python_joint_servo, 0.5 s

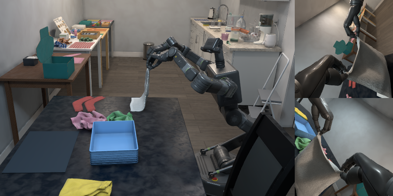R joints 127 52 -79 110 72 -58 29, 583 -140 1085, 53 9 -84, 68 54 49, 0, tips 14 42 123, 21 57 125, 4 56 125, -12 51 122, -27 52 109. L joints 129 44 -81 105 81 -53 12, 583 78 1085, 53 -11 -84, -50 76 -41, 0, tips 15 -45 123, 21 -58 126, 4 -50 124, -12 -49 122, -27 -52 110. Torso joints 133. Base. Camera 651 2011 1632, -2 -93 -37, -100 2 2
right.servo_j([2.218, 0.909, -1.371, 1.923, 1.257, -1.014, 0.507])
right.gripper.move(0.000)
right.move_thumb(0.014, 0.042, 0.123)
right.move_index(0.021, 0.057, 0.125)
right.move_middle(0.004, 0.056, 0.125)
right.move_ring(-0.012, 0.051, 0.122)
right.move_little(-0.027, 0.052, 0.109)
left.servo_j([2.252, 0.775, -1.422, 1.826, 1.421, -0.920, 0.214])
left.gripper.move(0.000)
left.move_thumb(0.015, -0.045, 0.123)
left.move_index(0.021, -0.058, 0.126)
left.move_middle(0.004, -0.050, 0.124)
left.move_ring(-0.012, -0.049, 0.122)
left.move_little(-0.027, -0.052, 0.110)
torso.move(0.133)
base.move(0.000, 0.000, 0.000)

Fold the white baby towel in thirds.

right.servo_j([2.188, 0.990, -1.357, 2.074, 1.400, -1.089, 0.497])
right.move_thumb(0.016, 0.049, 0.121)
right.move_index(0.021, 0.051, 0.124)
right.move_middle(0.004, 0.053, 0.124)
left.servo_j([2.226, 0.842, -1.423, 2.007, 1.459, -1.009, 0.381])
left.move_thumb(0.016, -0.051, 0.121)
left.move_index(0.021, -0.049, 0.123)
left.move_middle(0.004, -0.052, 0.124)
left.move_little(-0.027, -0.051, 0.110)
